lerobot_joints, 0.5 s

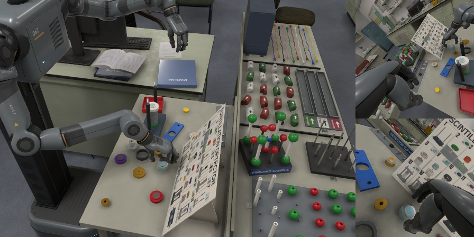R joints 11 20 -29 96 9 -60 24, 578 -147 51, 0 0 -100, 98 20 0, 57, tips 17 10 124, 27 83 125, 6 84 125, -13 40 67. L joints 17 61 -3 118 76 -78 -6, 546 292 308, 0 0 -100, -76 65 0, 24, tips 17 -26 123, 25 -67 124, 6 -67 125, -13 -40 67. Torso joints 754. Base. Camera 769 -923 958, -13 74 -66, 98 18 2
{"right_j1.pos": 10.6, "right_j2.pos": 20.4, "right_j3.pos": -29.1, "right_j4.pos": 95.8, "right_j5.pos": 8.6, "right_j6.pos": -60.0, "right_j7.pos": 24.3, "right_grip.pos": 59, "right_thumb_x.pos": 17.0, "right_thumb_y.pos": 10.2, "right_thumb_z.pos": 123.6, "right_index_x.pos": 26.9, "right_index_y.pos": 83.2, "right_index_z.pos": 124.9, "right_middle_x.pos": 5.6, "right_middle_y.pos": 83.6, "right_middle_z.pos": 124.6, "right_ring_x.pos": -13.1, "right_ring_y.pos": 40.3, "right_ring_z.pos": 66.5, "left_j1.pos": 16.6, "left_j2.pos": 61.3, "left_j3.pos": -2.6, "left_j4.pos": 117.7, "left_j5.pos": 75.7, "left_j6.pos": -77.9, "left_j7.pos": -6.4, "left_grip.pos": 25, "left_thumb_x.pos": 16.7, "left_thumb_y.pos": -26.2, "left_thumb_z.pos": 123.4, "left_index_x.pos": 25.3, "left_index_y.pos": -66.6, "left_index_z.pos": 124.4, "left_middle_x.pos": 5.6, "left_middle_y.pos": -66.8, "left_middle_z.pos": 124.8, "left_ring_x.pos": -13.1, "left_ring_y.pos": -40.2, "left_ring_z.pos": 66.6, "t1.pos": 753.6, "forward.pos": 0.0, "left.pos": 0.0, "turn_left.pos": 0.0}

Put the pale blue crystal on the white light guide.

{"right_j1.pos": 10.4, "right_j2.pos": 20.0, "right_j3.pos": -29.5, "right_j4.pos": 93.8, "right_j5.pos": 7.9, "right_j6.pos": -57.9, "right_j7.pos": 24.4, "right_grip.pos": 60, "right_thumb_x.pos": 17.0, "right_thumb_y.pos": 9.9, "right_thumb_z.pos": 123.6, "right_index_x.pos": 26.8, "right_index_y.pos": 83.0, "right_index_z.pos": 124.8, "right_middle_x.pos": 5.6, "right_middle_y.pos": 84.5, "right_middle_z.pos": 124.6, "right_ring_x.pos": -13.1, "right_ring_y.pos": 40.3, "right_ring_z.pos": 66.6, "left_j1.pos": 16.6, "left_j2.pos": 61.3, "left_j3.pos": -2.6, "left_j4.pos": 117.7, "left_j5.pos": 75.7, "left_j6.pos": -77.9, "left_j7.pos": -6.4, "left_grip.pos": 25, "left_thumb_x.pos": 16.8, "left_thumb_y.pos": -25.7, "left_thumb_z.pos": 123.4, "left_index_x.pos": 25.3, "left_index_y.pos": -67.3, "left_index_z.pos": 124.4, "left_middle_x.pos": 5.6, "left_middle_y.pos": -66.7, "left_middle_z.pos": 124.8, "left_ring_x.pos": -13.1, "left_ring_y.pos": -40.2, "left_ring_z.pos": 66.7, "t1.pos": 753.6, "forward.pos": 0.0, "left.pos": 0.0, "turn_left.pos": 0.0}
